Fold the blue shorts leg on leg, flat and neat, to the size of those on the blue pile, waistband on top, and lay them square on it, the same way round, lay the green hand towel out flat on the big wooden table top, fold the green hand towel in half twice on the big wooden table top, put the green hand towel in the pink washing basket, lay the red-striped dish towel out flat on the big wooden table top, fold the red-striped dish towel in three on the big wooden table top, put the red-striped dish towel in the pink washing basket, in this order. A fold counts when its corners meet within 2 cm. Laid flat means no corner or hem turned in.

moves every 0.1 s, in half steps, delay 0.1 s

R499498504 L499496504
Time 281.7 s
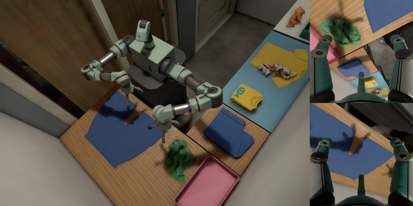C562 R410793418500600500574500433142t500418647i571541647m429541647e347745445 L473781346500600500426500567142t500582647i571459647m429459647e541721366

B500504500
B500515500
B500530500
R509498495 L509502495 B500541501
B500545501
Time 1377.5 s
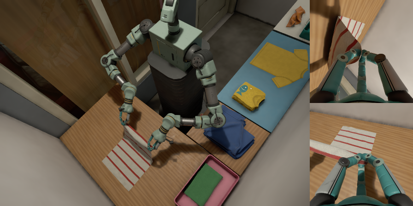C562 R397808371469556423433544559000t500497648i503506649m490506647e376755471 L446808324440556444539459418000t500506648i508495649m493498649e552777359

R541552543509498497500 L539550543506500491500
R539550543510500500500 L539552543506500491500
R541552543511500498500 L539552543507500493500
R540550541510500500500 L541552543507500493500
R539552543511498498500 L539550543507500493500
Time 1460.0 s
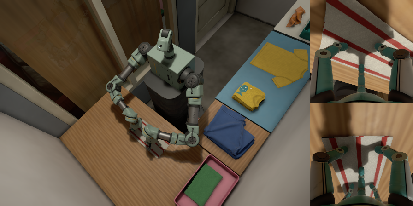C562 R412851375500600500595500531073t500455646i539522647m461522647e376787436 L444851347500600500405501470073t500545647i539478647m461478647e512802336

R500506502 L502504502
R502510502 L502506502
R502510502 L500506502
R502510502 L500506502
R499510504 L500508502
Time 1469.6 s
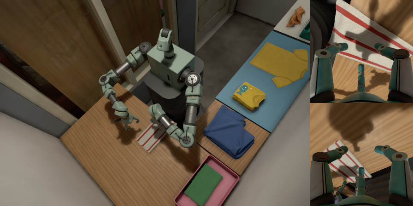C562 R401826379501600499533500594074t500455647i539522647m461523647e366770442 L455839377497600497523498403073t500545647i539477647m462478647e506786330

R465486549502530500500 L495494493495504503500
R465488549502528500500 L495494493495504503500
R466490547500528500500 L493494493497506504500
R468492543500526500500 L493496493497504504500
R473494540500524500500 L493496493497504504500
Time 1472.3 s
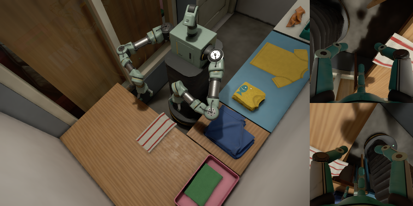C562 R429824437500600499562500578074t500455647i539522647m461523647e399766500 L492837416492599493518494402073t500545647i539477647m462478647e547786373

hold
hold
hold
hold
hold
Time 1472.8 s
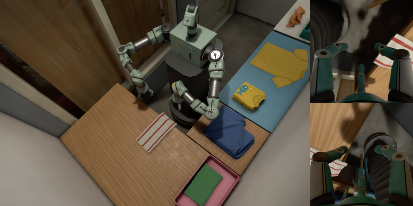C562 R429824436501600500562500578074t500455647i539522647m461523647e398765500 L492838416493600493518495402073t500545647i539477647m462478647e547786372

hold
hold
hold
hold
hold
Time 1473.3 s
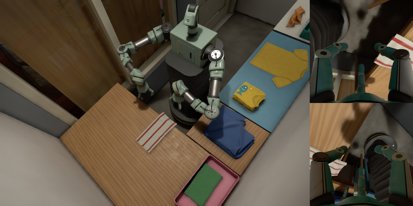C562 R429824437501600500562500578074t500455647i539522647m461523647e399765500 L492838416493599493518495402073t500545647i539477647m462478647e547786373

hold
L496500497497500504500t500505500i505497500m495497500
L489504492495500505500
L480510485490500511500i504498500
L475514480487498514500
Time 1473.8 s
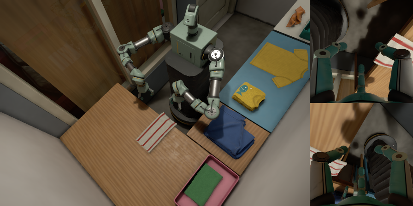C562 R429824437501600500562500578074t500455647i539522647m461523647e399765500 L491838415491599492518493402081t500549647i542475647m458476647e547787373

L470518475485498520500
L468518472482498521500
L468520472482500523500
L470522475480500523500
L474522475480498525500
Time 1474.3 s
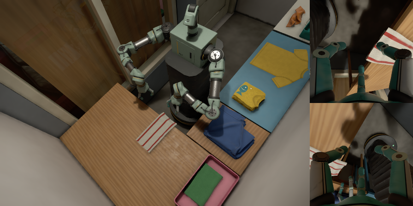C562 R429824437501600500562500578074t500455647i539522647m461523647e399765500 L484843409477595480520484403083t500549647i543475647m457475647e550795376

L477522478480498525500
L481520481480498525500e528552525
L482522485480498523500
L484522485480498523500
L486522487480500523500
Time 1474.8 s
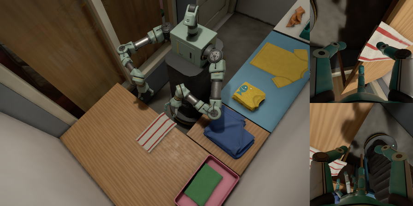C562 R429824437501600500562500578074t500455647i539522647m461523647e399765500 L479847404463587467525475406083t500549647i543475647m457475647e555804380

L488522486480500523500
L486520486480500523500
L485520483480498525500
L485518483480498523500
L485518483480498521500
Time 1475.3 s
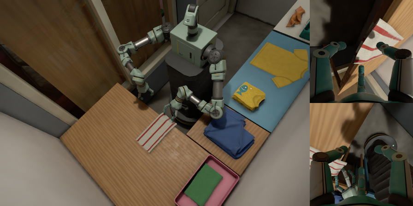C562 R429824437501600500562500578074t500455647i539522647m461523647e399765500 L474853399448572454531465412083t500549647i543475647m457475647e561812385

L484512485483500519500
L488510488487500516500
L491506490490502512500
hold
hold
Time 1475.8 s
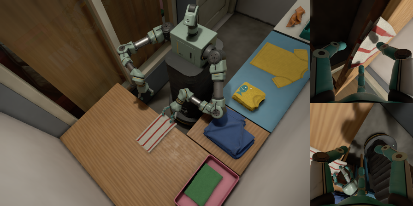C562 R429824437501600500562500578074t500455647i539522647m461523647e399765500 L471855396440559446536460416083t500549647i543475647m457475647e563814386

hold
hold
L498498500500498500500t500508500i506496500m494496500
L493500495
L489502490m495497500
L486500486
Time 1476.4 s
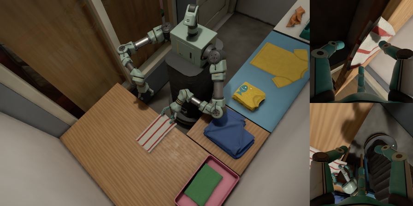C562 R429824437501600500562500578074t500455647i539522647m461523647e399765500 L470856395440559446536460416096t500557647i548472647m452472647e562814386

L483498483
L477498478i501500500
L474496475
L472496473
L474494473
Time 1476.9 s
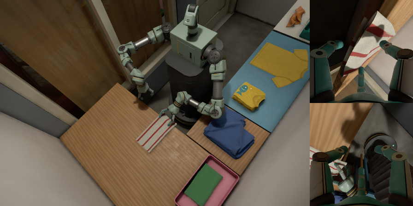C562 R429824437501600500562500578074t500455647i539522647m461523647e399765500 L465856390440559446536460416097t500557647i549472647m451472647e559812385

L478494476
L485488483
L489482490e486482489
L496478497
L500478502
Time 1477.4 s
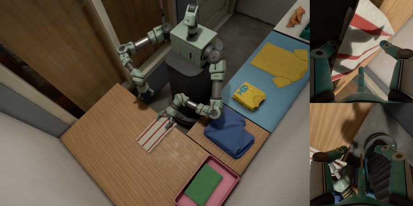C562 R429824437501600500562500578074t500455647i539522647m461523647e399765500 L461854386440559446536460416097t500557647i549472647m451472647e557809383

L505478505
L509478508
L509478508
L509476510
L505474507
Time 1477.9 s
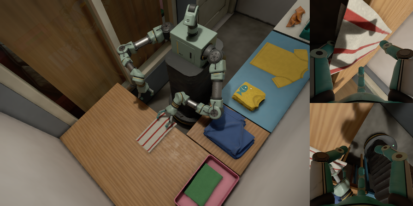C562 R429824437501600500562500578074t500455647i539522647m461523647e399765500 L463850387440559446536460416097t500557647i549472647m451472647e557808382

L503470505
L501470504
L504472503
L502474502
L502478500
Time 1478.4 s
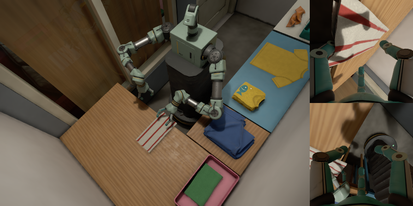C562 R429824437501600500562500578074t500455647i539522647m461523647e399765500 L463844388440559446536460416097t500557647i549472647m451472647e557806381

hold
L502492502
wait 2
L502498502t500495500i496502500m504503500
L503500505
L505500507i496502500
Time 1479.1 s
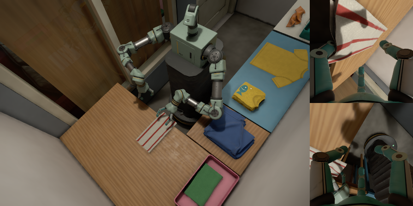C562 R429824437501600500562500578074t500455647i539522647m461523647e399765500 L463842388440559446536460416094t500555647i548472647m453473647e557806381

L505502507i496503500m504502500
L505502507t500499500i496503500m504502500
L505504505t500498500i496503500m504502500
L505504505t500496500i496502500m504502500
L505504505t500496500i496502500m504503500
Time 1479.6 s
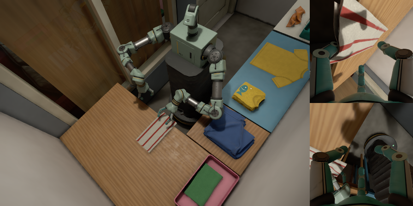C562 R429824437501600500562500578074t500455647i539522647m461523647e399765500 L464843389440559446536460416083t500551647i542476647m458476647e558807382

L505502505t500495500i496502500m504503500
L505502505t500495500i496502500m504503500
L505502505t500495500i496502500m505502500
L505504505t500495500i496502500m505502500
L505504505t500495500i496503500m505502500
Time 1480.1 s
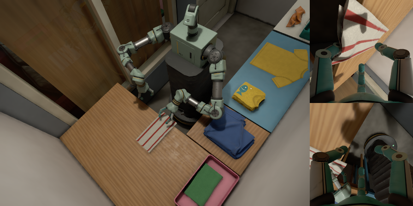C562 R429824437501600500562500578074t500455647i539522647m461523647e399765500 L465845389440559446536460416069t500544647i537479647m464479647e558808382

L503504505t500494500i495503500m504503500
L503504505t500494500i495503500m505503500
L503502505t500494500i495502500m505503500
L505502505t500494500i495503500m505503500
L505502505t500494500i495503500m505503500
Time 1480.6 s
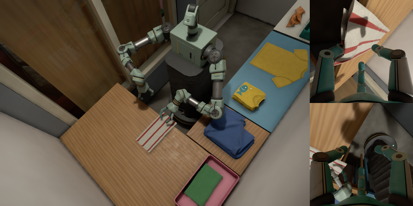C562 R429824437501600500562500578074t500455647i539522647m461523647e399765500 L466846390440559446536460416054t500535647i531482647m471483647e559809383

L505504505t500494500i495503500m505503500
L505504505t500494500i495503500m505503500
L505504505t500494500i495503500m505503500
L505504505t500494500i495503500m505503500
L505504505t500494500i495503500m505503500
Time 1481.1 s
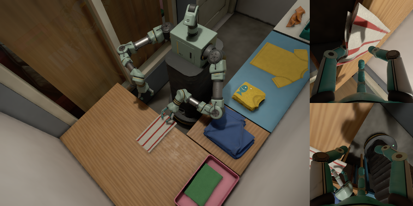C562 R429824437501600500562500578074t500455647i539522647m461523647e399765500 L467847391440559446536460416036t500526647i524486647m478487647e560809383

L503504505t500494500i495503500m505503500
L503504505t500494500i495503500m505503500
L503504505t500494500i495503500m505503500
L505504505t500494500i495503500m505503500
L505504505t500494500i495503500m505503500
